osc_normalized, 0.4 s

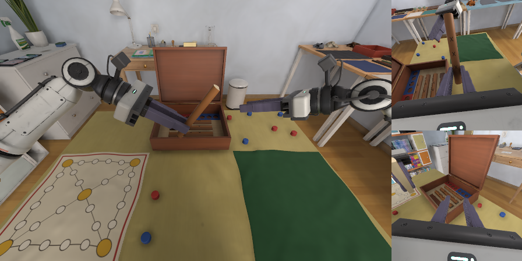R 562 -169 170, 55 70 -45, 71 -68 -20, 40. L 475 32 164, -2 -84 -54, -100 1 2, 22. Base. Head 0 42. Camera 154 0 432, 74 0 -67, 0 -100 0

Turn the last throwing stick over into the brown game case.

[0.240, -0.177, -0.115, -0.164, 0.165, -0.327, 0.38, 0.140, 0.050, -0.045, 0.389, 0.014, -0.014, 1.00, 0.000, 0.000, 0.000, 0.000, 0.000]
